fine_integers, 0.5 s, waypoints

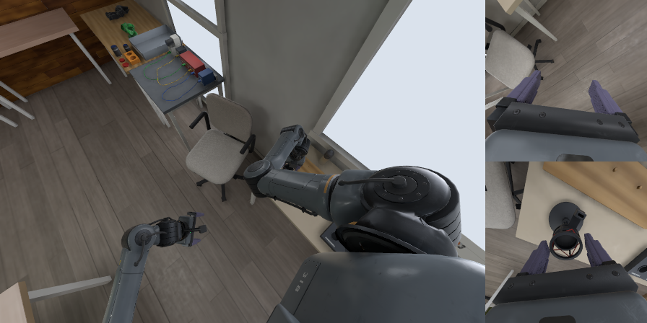R 251 -525 176, 0 0 -100, -91 -42 0, 69. L 400 3 247, -8 -30 -95, -53 82 -22, 94. Base. Camera 199 -49 1046, 28 -35 -89, -78 -62 0
25146,-52457,17615,-26428,16952,13,6862,39987,258,24749,7981,-28452,4099,9400,0,0,0

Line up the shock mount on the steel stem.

25156,-52473,17622,-31404,693,37,6862,39987,232,24753,7980,-28453,4108,9400,-3,-10,0
